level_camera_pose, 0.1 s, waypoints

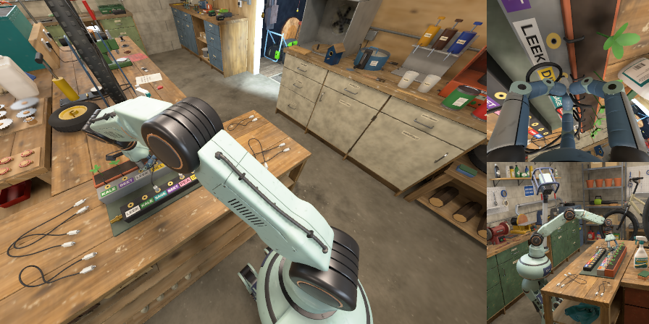R -389 534 444, 1 95 32, 5 -32 94, 7, tips 0 -12 132, 11 5 133, -10 5 133. Base. Camera 1510, 0 78 63, 100 0 0
R403633361501595532505468594007t500500500i500500500m500500500 B500500500

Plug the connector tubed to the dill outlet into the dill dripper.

R403634361502594533505467594000t500511492i484491486m516491486
